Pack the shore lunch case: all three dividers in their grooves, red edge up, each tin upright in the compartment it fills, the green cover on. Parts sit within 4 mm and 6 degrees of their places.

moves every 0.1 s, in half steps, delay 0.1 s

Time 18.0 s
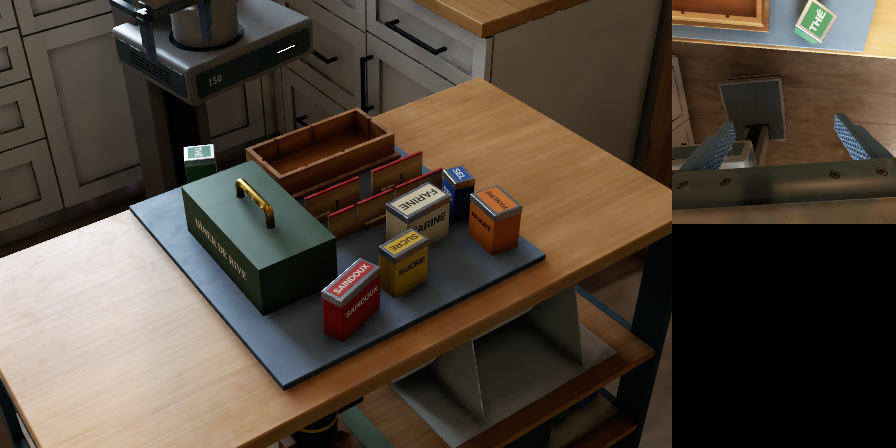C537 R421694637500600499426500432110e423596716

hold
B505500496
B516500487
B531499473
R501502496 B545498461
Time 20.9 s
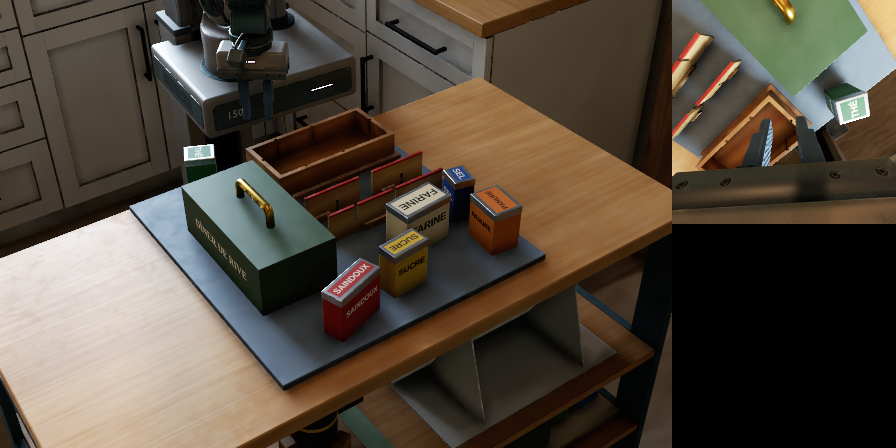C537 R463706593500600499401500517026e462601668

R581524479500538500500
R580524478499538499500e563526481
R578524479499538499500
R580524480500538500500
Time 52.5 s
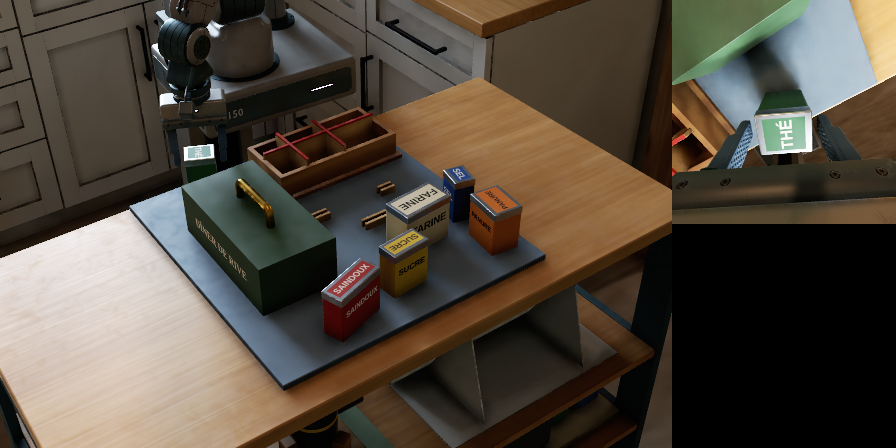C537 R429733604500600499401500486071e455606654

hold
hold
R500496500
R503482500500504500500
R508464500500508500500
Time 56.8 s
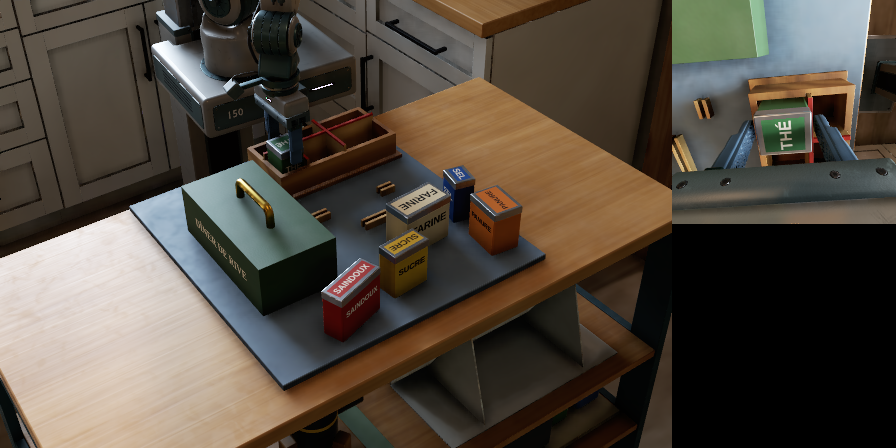C537 R468731606500600499445501583066e477608665

R500490500
R500474500
R504454490499500501500
R511440470497498503500
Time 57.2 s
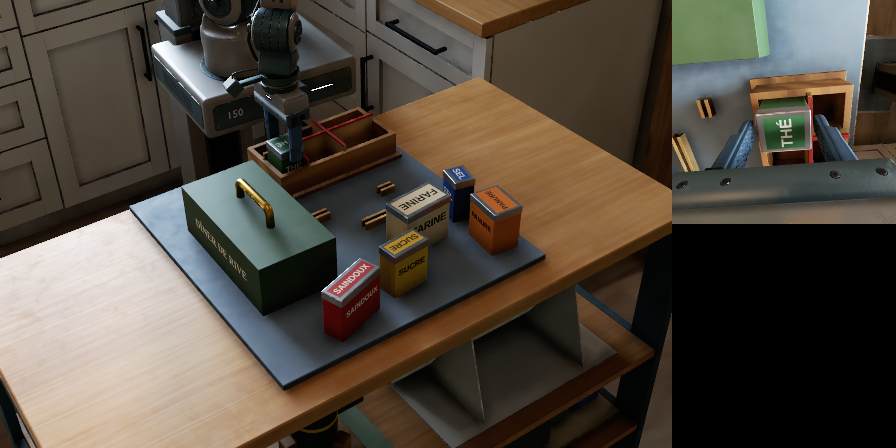C537 R468728606500600499445501583066e475606669

R520448442496494507490
R524474417493490510500
R529494402492490512500
R530500398492490512500e558550450
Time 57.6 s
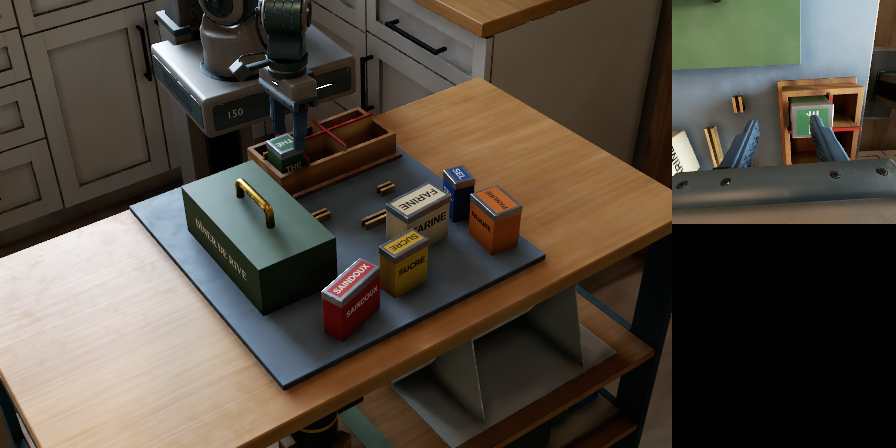C537 R472719592494600495441501581056e482610665

R530500398491490510500e554552449
R532500399491490510500
R532500399491490510500
R530500398488490511500
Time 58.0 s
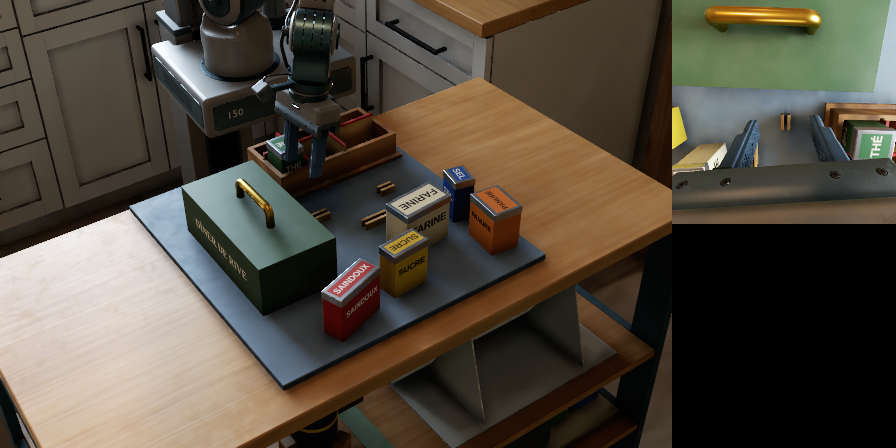C537 R480719567485598487434500575056e492622653

R530500398488490511500
R532500399489490509500
R532500399489488509500
R532498396489488509500
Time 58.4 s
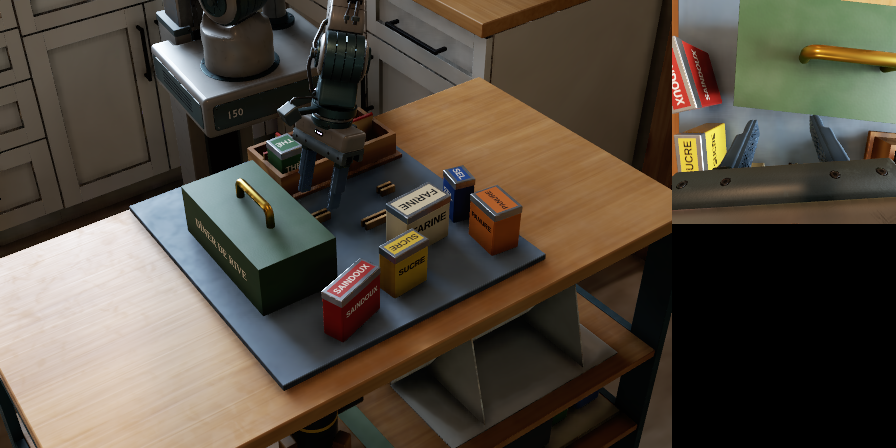C537 R486719548480596480429500571056e497635641

R532498396486490509500
R530498398486490509500
R529500408488490508500
R524504419490492505500
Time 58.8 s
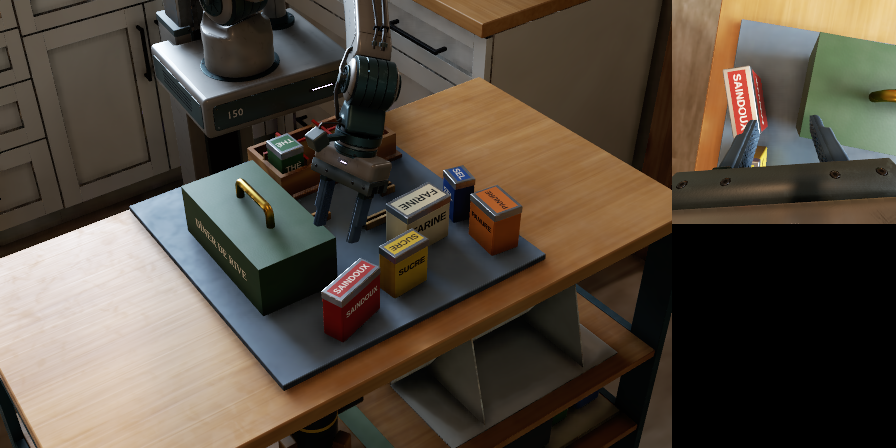C537 R492718526475592470424500565056e496651628

R518510441493494505500
R510514466494496503500
R505512486
R501504496
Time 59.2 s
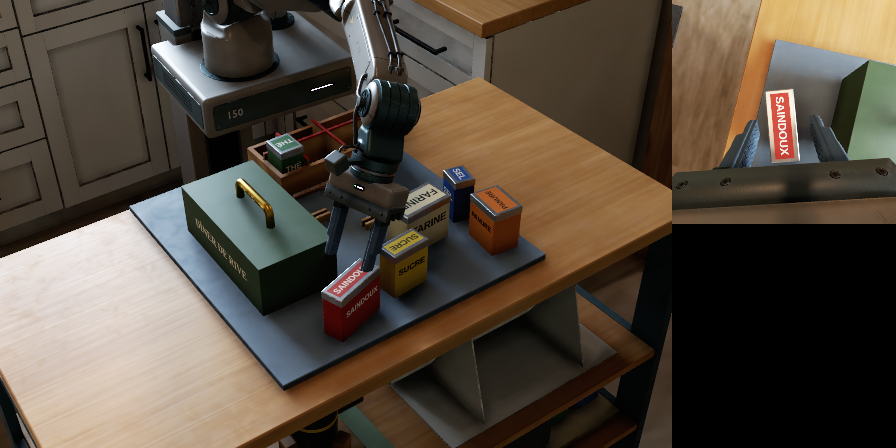C537 R496721515473590465421500562056e494660621

hold
hold
hold
R500512500
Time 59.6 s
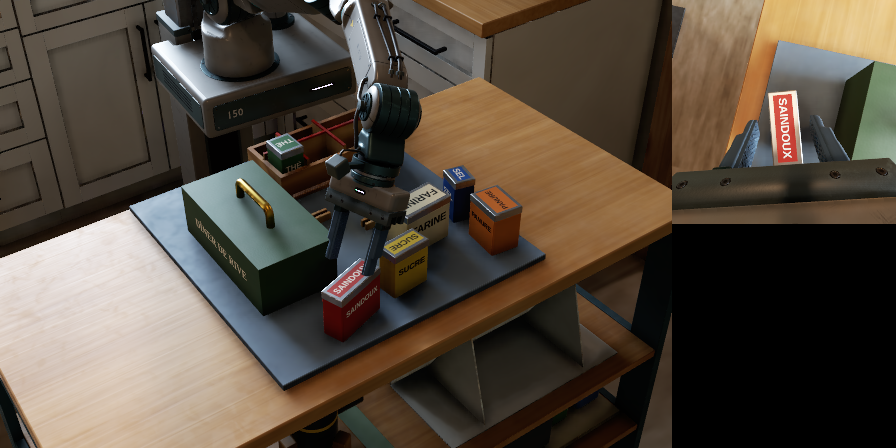C537 R496721515473590465421501562056e494660621

R500526500
R500540500
R500544500500498500500
R500536500
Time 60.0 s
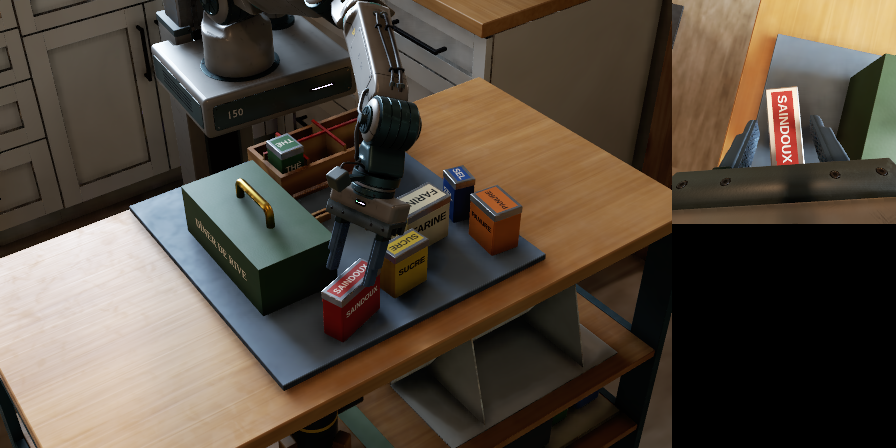C537 R496730514474590465421501561056e495663621

R500524500
R500512500
hold
hold
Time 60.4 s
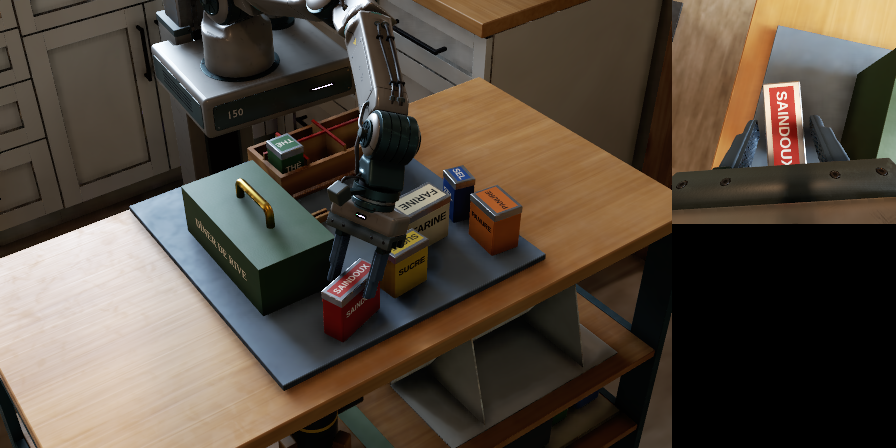C537 R496732514474590465421501561056e495664620

R500498500500500500471
hold
hold
hold
R499490501e506500505
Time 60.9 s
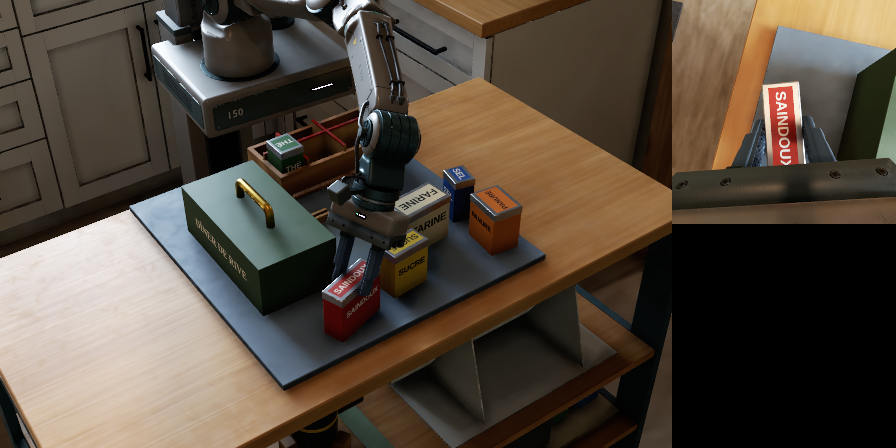C537 R496732514474590465421501561039e495664620

R499472501
R500444500
R499414501
R500404518500502500500
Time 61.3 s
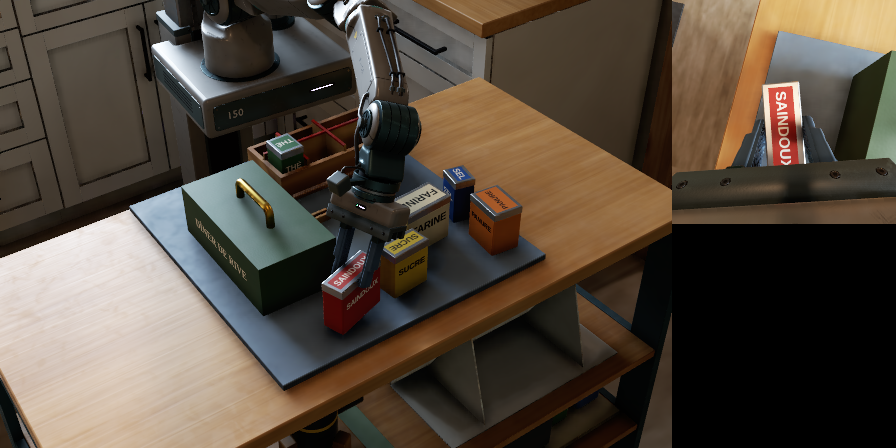C537 R496724515474590465421501561039e494660622

R500410548500504500500
R500430575500506500500
R498452595500508500500
R497474605500508500500
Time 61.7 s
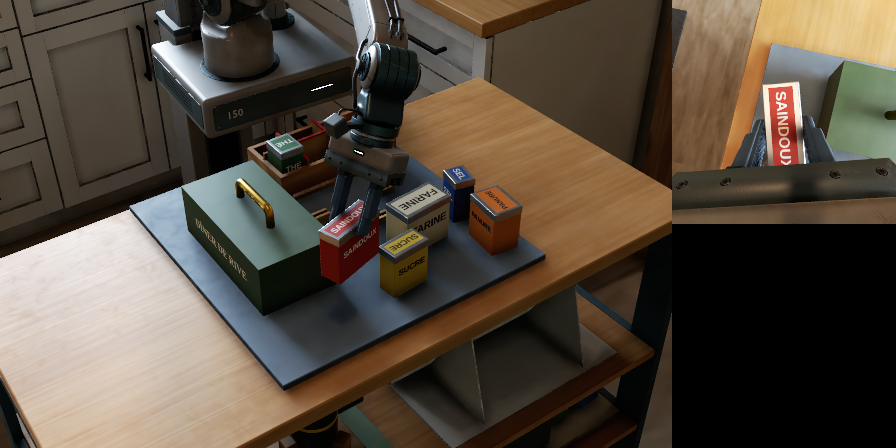C537 R496707526473590465423501564039e499643636

R497488611501508501500
R497494611501508501500
R497498611501510501500e519454595
R497498611500510500500e516460595
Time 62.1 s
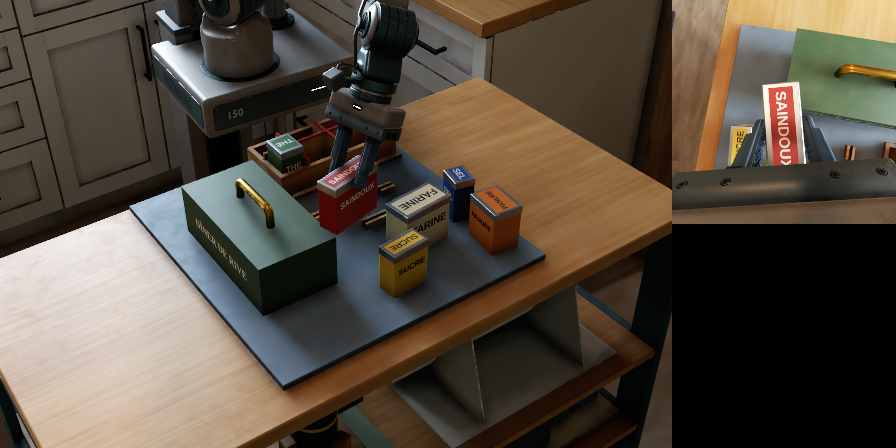C537 R495704550471590467427501568039e503629657

R497498611500508500500
R496498609501508501500
R496498609501510501500
R497498611500510503500
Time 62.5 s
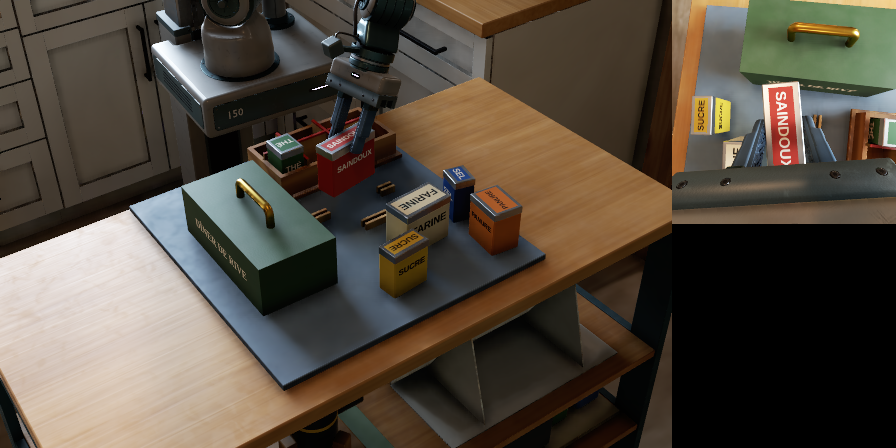C537 R495704574469590469431501573039e503621677

R497498611500508500500
R496498609500508500500
R496498609500510500500
R498498609501510501500
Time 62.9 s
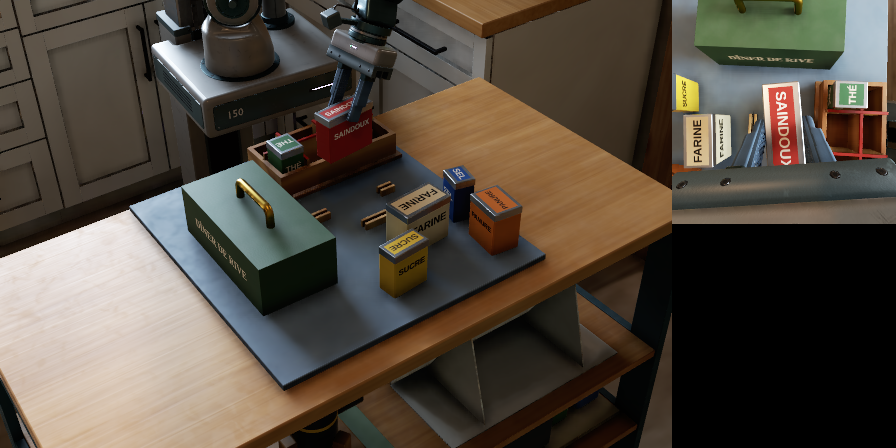C537 R494704601467590471437501577039e498615697

R498498609501508501500
R497498608499508501500e472498593
R497498608499508501500
R498500601500508500500
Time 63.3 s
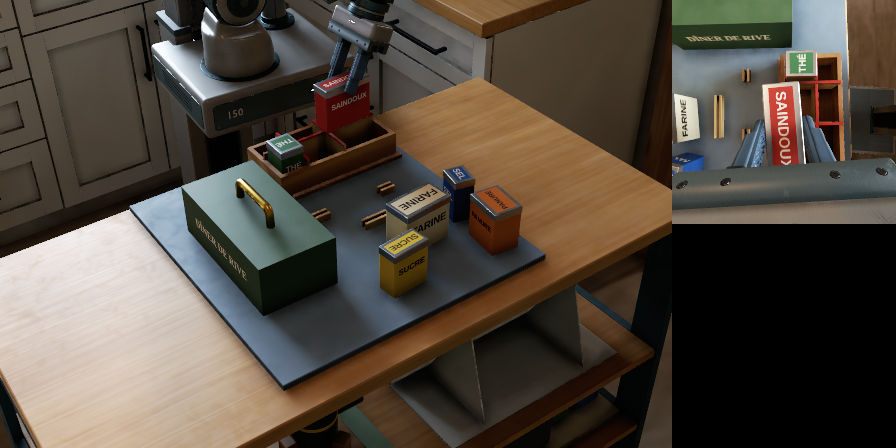C537 R494704621466590473441501581039e491613717

R497504587501508501500
R498508565501506501500
R501512541500504500500
R500510518
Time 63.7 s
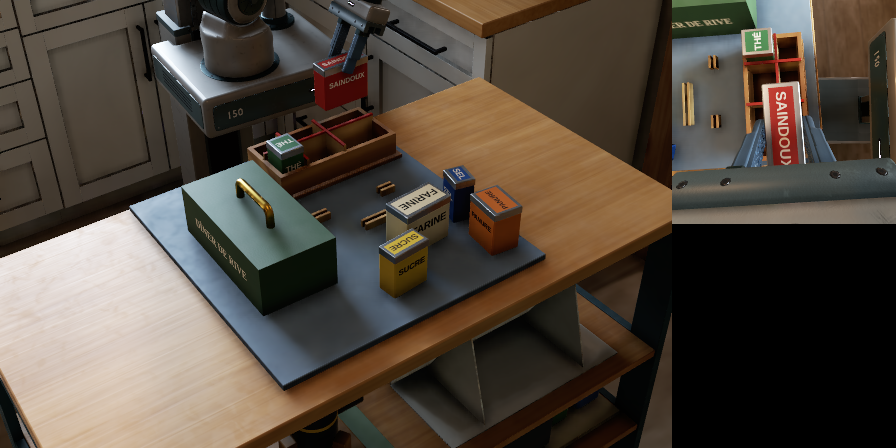C537 R493706639464590475445501583039e487615728

R500504506
hold
hold
hold
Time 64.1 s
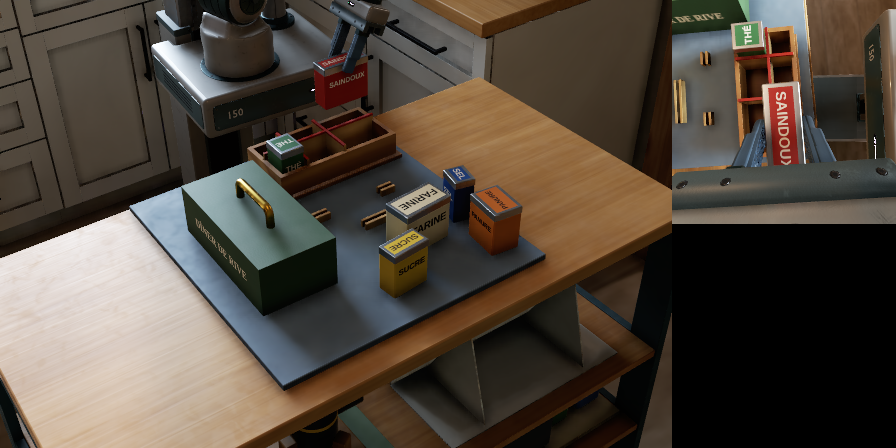C537 R493706640464590476445501583039e487615729

R499508499
R499522499
R500536500
R500546500
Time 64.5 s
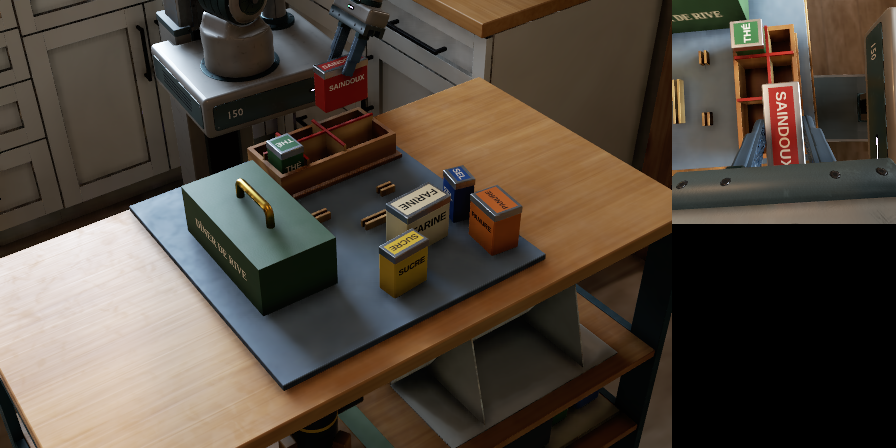C537 R493710640464590476445501583039e489616727

R500548500
R500546500
R500552500
R499558501
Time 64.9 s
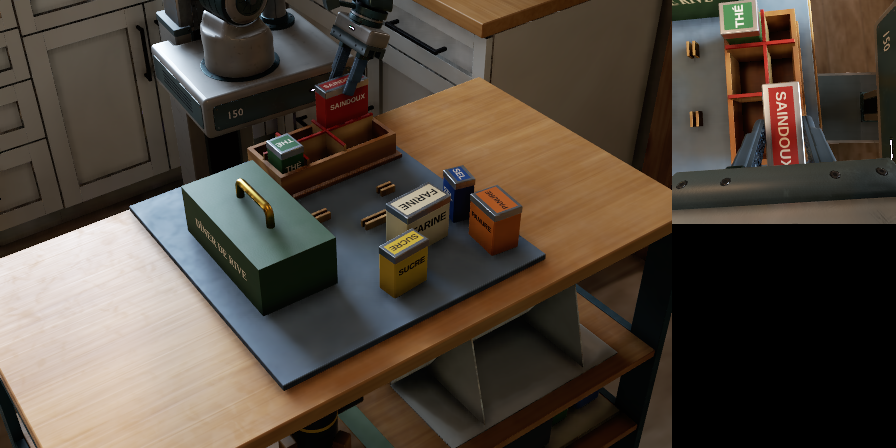C537 R493721640464590475445501583039e496619724

R500550500
R500532500
R500514500
hold
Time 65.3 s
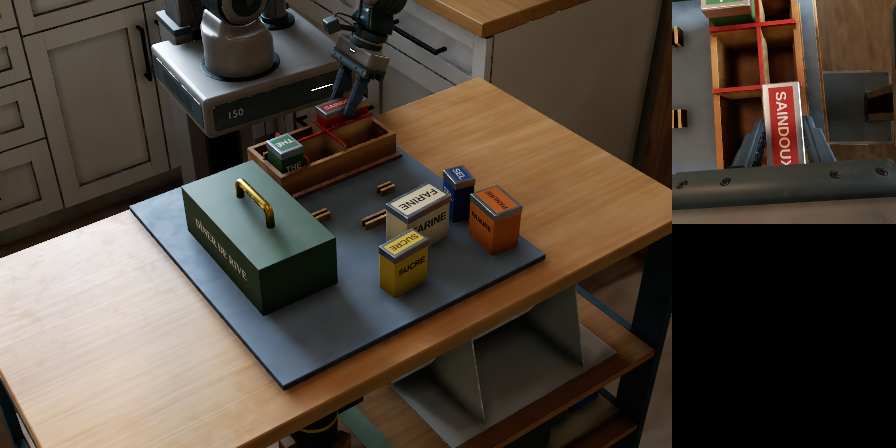C537 R493730640464590476445501583039e501622722

R500502500
hold
R499502499500500500510
hold
hold
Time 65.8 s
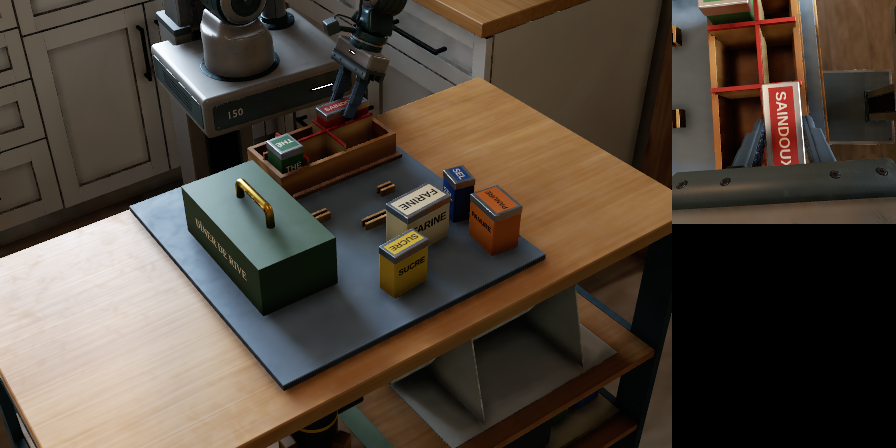C537 R493731640464590475445501583049e501622722

hold
R500498500
R500482500
R501464499500498500500
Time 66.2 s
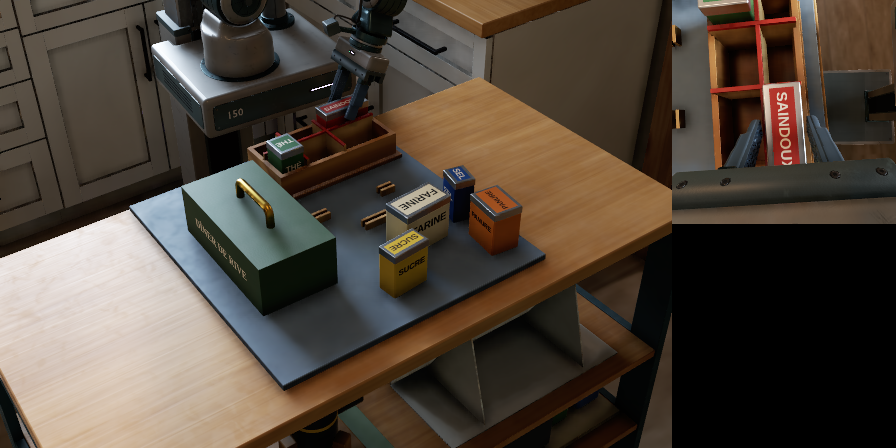C537 R493729640464590475445501583049e500622722

R506448487501490499500
R513442471503482497540
R519460455505474494540
R523486445505468494540
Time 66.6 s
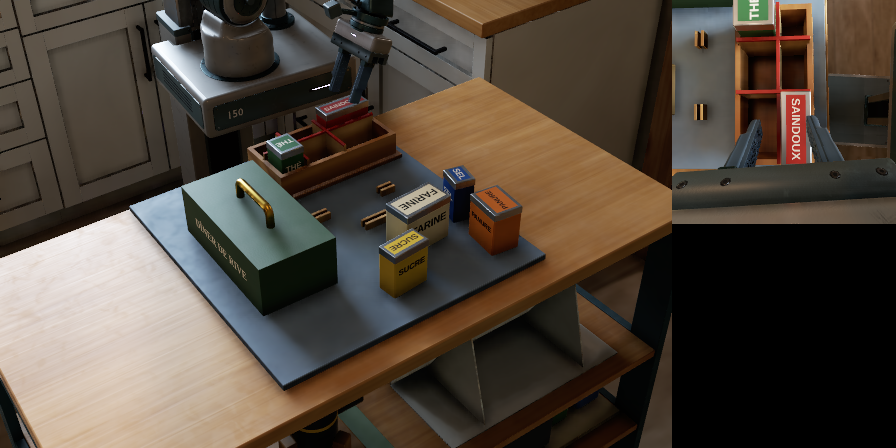C537 R496718632471592473432501574089e492615719

R525498442505466494532
R525500442508466494500
R524500444508464494500
R525502442508464494500
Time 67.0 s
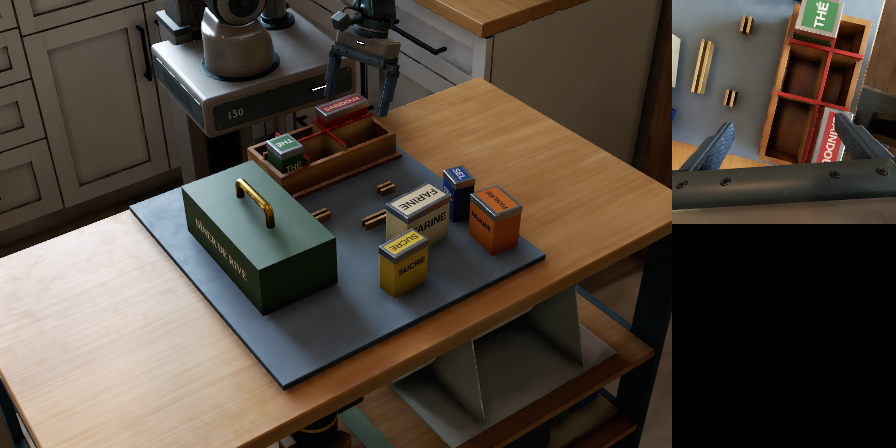C537 R502719620482594472415500553110e490610704

R526502445508466494500
R526500445507466495500
R526500445507464495500
R526500445510464495500
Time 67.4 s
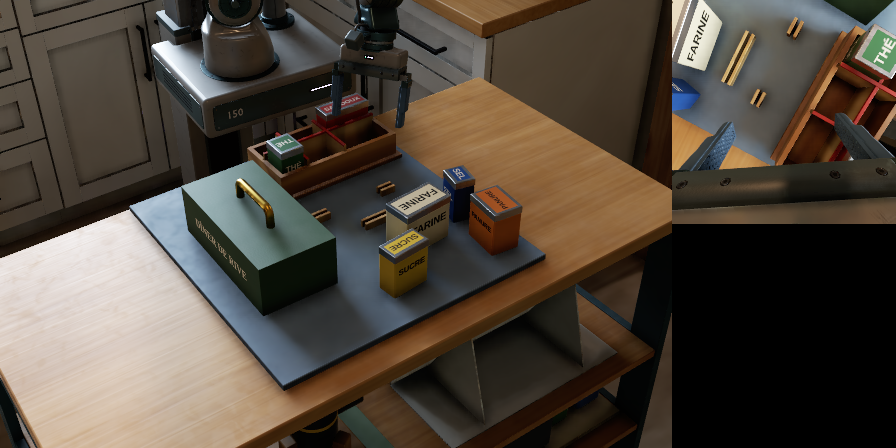C537 R507719608493596474404500529110e488608690

R524500446510466498500
R524502446510466498500
R524502446510464498500
R523500445510464498500
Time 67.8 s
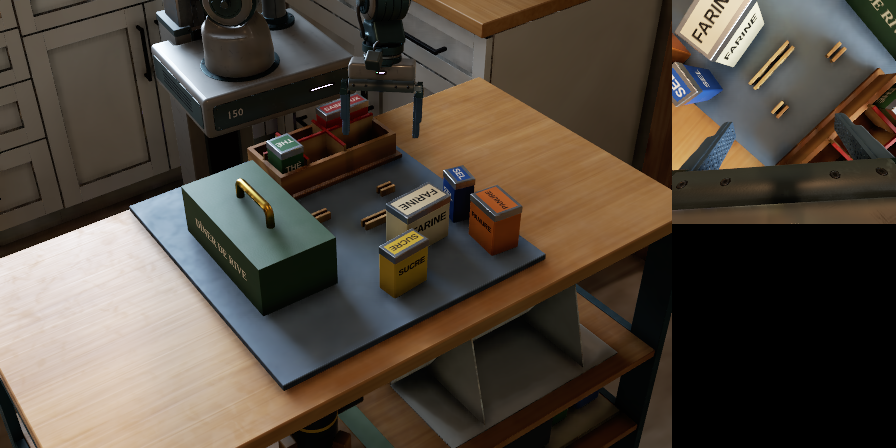C537 R512719597499598480400500506110e487610676

R521500447508466500500
R523500448508466500500
R521500447510464501500
R521500444510464501500
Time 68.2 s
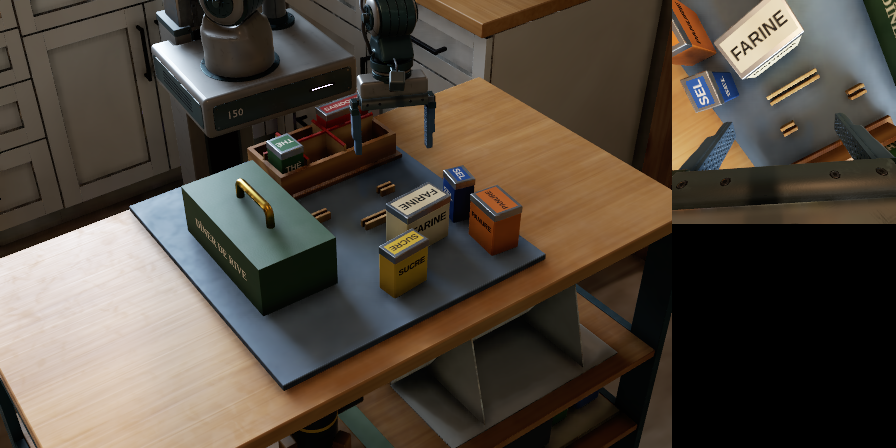C537 R517719585503599487402500479110e489615663

R523502445509466502500
R521502447509466502500
R521500447509466502500
R520500448507466504500
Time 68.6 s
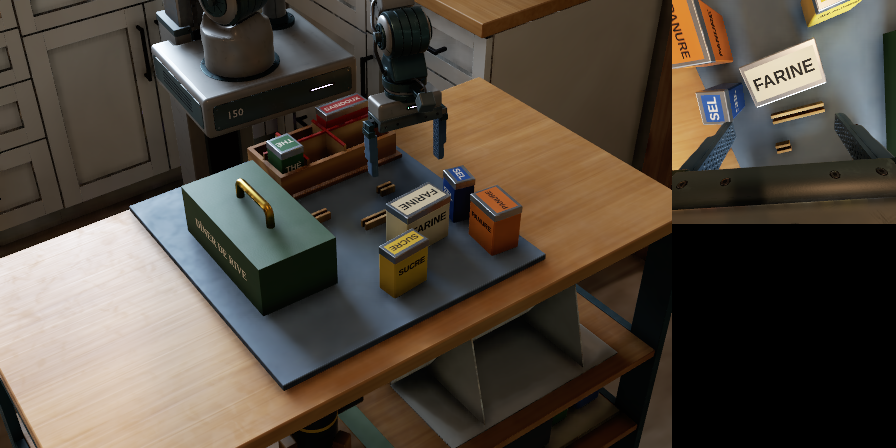C537 R522719572503600496412500452110e491622650

R518504454504470504500e515542457
R512508463504476504500
R509514475503484503500
R505516486501492501500
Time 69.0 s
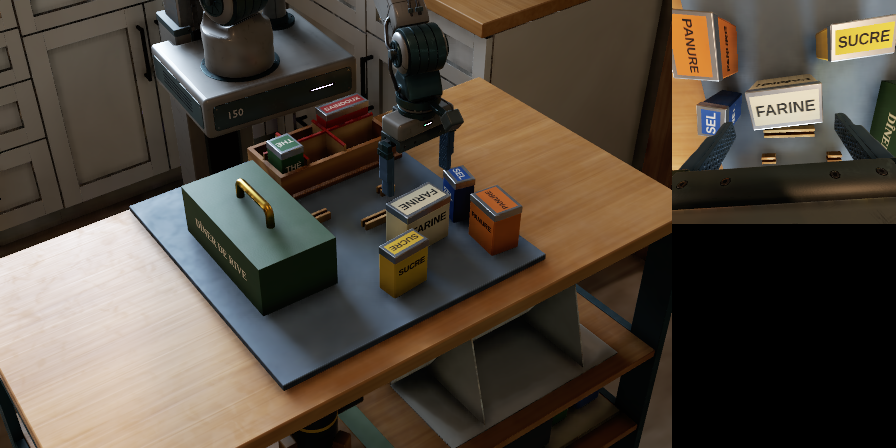C537 R524721565501600499421500439110e493631642

R503510494500496500500
hold
hold
hold
R500512500
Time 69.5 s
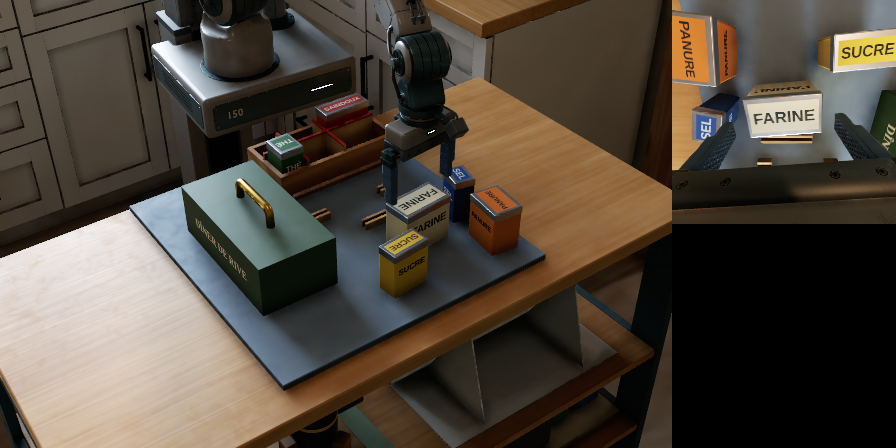C537 R525722564500600499422500437110e493632641

R500526500
R497538500
R497542500
R499536501
